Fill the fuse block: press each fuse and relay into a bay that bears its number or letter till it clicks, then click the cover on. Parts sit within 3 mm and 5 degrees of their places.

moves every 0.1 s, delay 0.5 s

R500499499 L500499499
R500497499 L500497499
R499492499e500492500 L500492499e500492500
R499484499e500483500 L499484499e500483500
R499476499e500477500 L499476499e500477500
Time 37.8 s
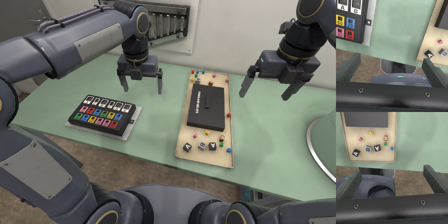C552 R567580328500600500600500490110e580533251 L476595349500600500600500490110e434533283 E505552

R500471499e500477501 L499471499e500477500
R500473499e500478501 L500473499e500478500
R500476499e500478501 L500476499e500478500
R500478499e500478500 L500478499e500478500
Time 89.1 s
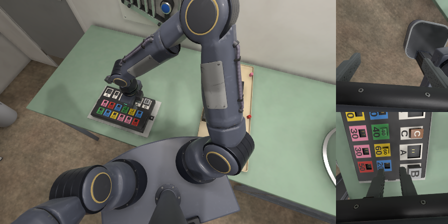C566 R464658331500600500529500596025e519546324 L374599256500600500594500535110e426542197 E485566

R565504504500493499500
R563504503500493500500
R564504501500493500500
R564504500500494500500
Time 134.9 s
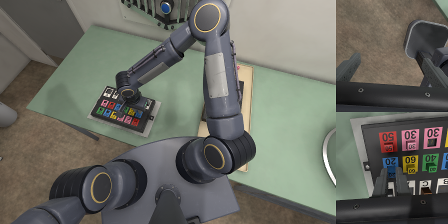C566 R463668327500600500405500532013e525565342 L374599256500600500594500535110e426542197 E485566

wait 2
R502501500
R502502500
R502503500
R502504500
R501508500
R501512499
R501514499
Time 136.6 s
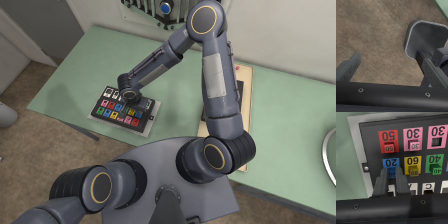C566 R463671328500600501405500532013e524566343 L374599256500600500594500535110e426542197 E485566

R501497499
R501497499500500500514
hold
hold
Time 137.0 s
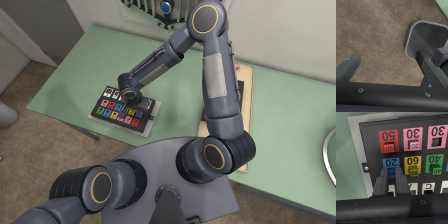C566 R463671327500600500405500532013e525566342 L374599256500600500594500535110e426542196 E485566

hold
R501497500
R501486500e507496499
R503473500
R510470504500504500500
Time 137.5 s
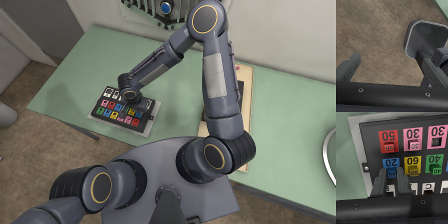C566 R463671327500600500405500532024e525566342 L374599256500600500594500535110e426542197 E485566

R520475509500510500500
R536485519500518500500
R551495527500525500500
R559502531500529500500
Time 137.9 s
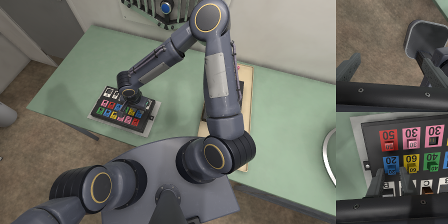C566 R463667327500600500405500532027e526565342 L374599256500600500594500535110e426542197 E485566

R560504531500530500500
R558505531500530500500e542493488
R558505531500529500500e539496487
R559505531500529499500
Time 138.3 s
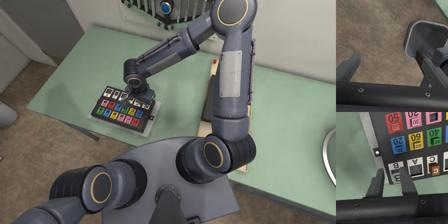C566 R473658333500600500412500548027e537558339 L374599256500600500594500535110e426542197 E485566

R558505531500529500500
R558505531500530500500
R559505531500530500500
R557505530500529499500
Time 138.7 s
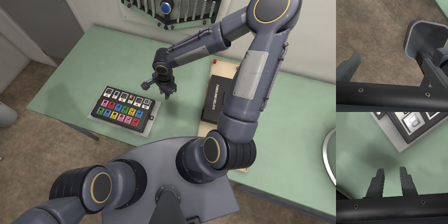C566 R497660346500600500441500581027e555553333 L374599256500600500594500535110e426542197 E485566

R558505532500529499500
R558505532501530500500e520508496
R557505531501529500500e519510498
R559505531500530500500e516512501
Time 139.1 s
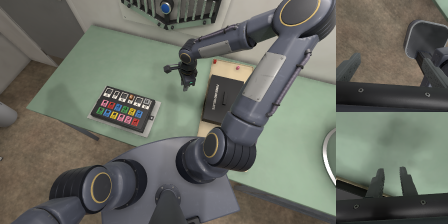C566 R521662359499600500480500598027e569551327 L374599256500600500594500535110e426542197 E485566

R558505531500529499500e513514503
R557505531500529499500
R559505531500530499500
R557505530501530500500
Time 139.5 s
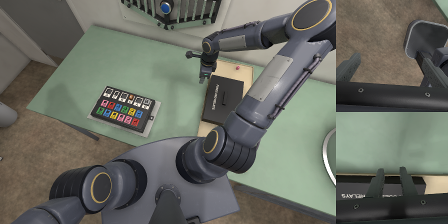C566 R545665373500600500522500598027e577553324 L374599256500600500594500535110e426542197 E485566

R557505531501529500500
R558506531501529500500
R554508530500528499500
R544510523500523499500
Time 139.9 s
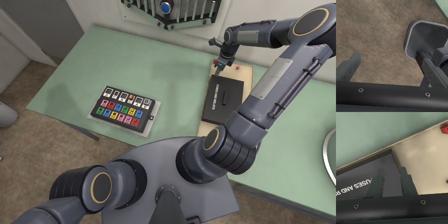C566 R569667386500600499560501580027e583559326 L374599256500600500594500535110e426542197 E485566

R529510516501515500500
R515506507501507500500
R505502502
hold
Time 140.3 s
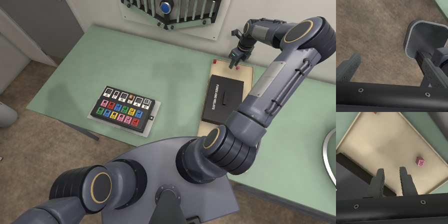C566 R593669398499600500588501548027e587569330 L374599256500600500594500535110e425542196 E485566

hold
hold
hold
R499498499
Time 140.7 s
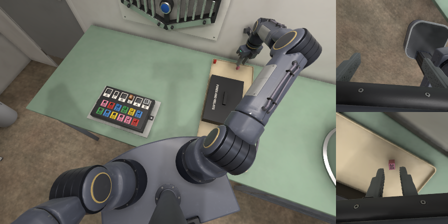C566 R603673404499600500595501531027e588581335 L374598256500600500594500535110e425542196 E485566

R498498499
hold
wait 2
R501506500
R501512500
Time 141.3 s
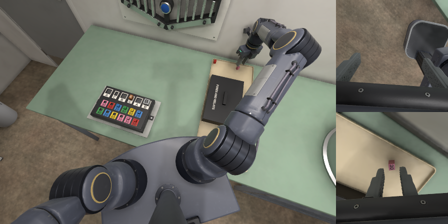C566 R603673404500600500595500531027e588581335 L374599256500600500594500535110e425542196 E485566

R501516500
R500514499
R500511499
R500506499
hold
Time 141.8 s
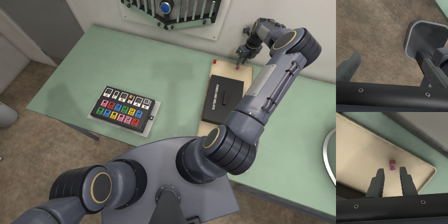C566 R603674405500600500595500531027e588581336 L374599256500600500594500535110e425542197 E485566

hold
hold
R499499499500499500473
hold
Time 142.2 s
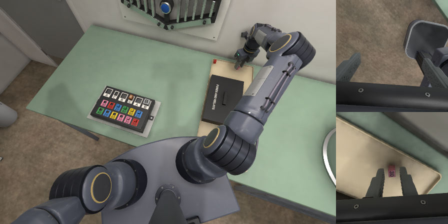C566 R603680405500600500595501531027e588585337 L374599256500600500594500535110e425542196 E485566

hold
R500499499
hold
hold
hold
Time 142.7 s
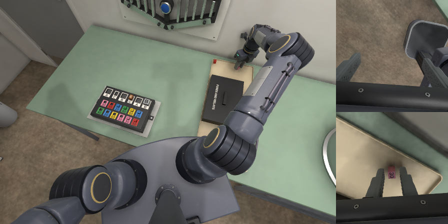C566 R603681405500600500595500532027e588585337 L374599256500600500594500535110e425542196 E485566

hold
R500491499
R500477499
R495462497e500476490
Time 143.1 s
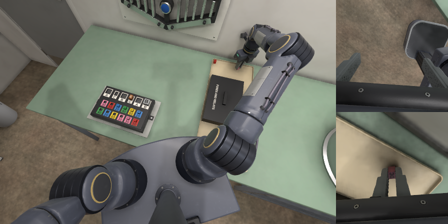C566 R603681405500600500595501532011e588585337 L374599256500600500594500535110e425542196 E485566

R488453493500498500500e498467486
R474457486500496500500e495461483
R458471478500493500500
R446485472500491500500
R443494470500491500500
R443498471500491500500
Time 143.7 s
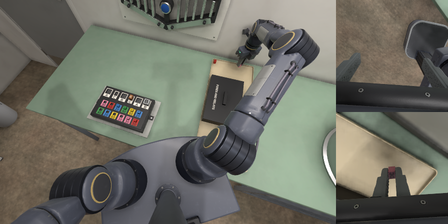C566 R602673404500600500595500532011e588580335 L374599256500600500594500535110e425542196 E485566

R443500470499491500500
R443500470499490501500
R442500470500490501500
R442499470500491500500e485487496
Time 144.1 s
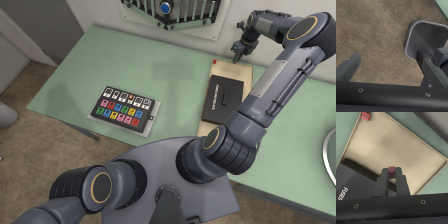C566 R587660397500600500592500540011e585564328 L374599256500600500594500535110e425542197 E485566

R442499470500491500500
R443499470499491501500
R444499470499491501500
R443499470500490500500
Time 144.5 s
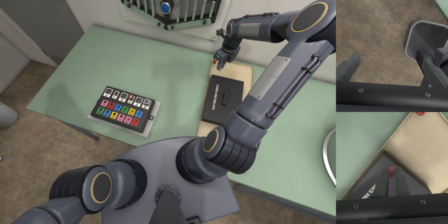C566 R564660385500600500586500552011e578554324 L374599256500600500594500535110e426542197 E485566

R442500470500490500500
R443500470500491500500
R444500470500491501500
R444499471500491501500e471502510
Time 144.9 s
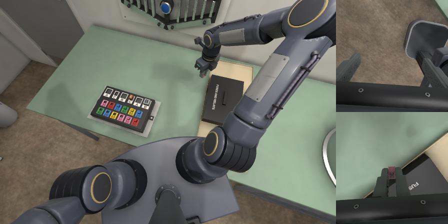C566 R540660373500600500578500563011e571549323 L374599256500600500594500535110e426542197 E485566

R443499471500490500500e468504511
R444500471500491500500
R443500470500490501500
R443499470499491501500
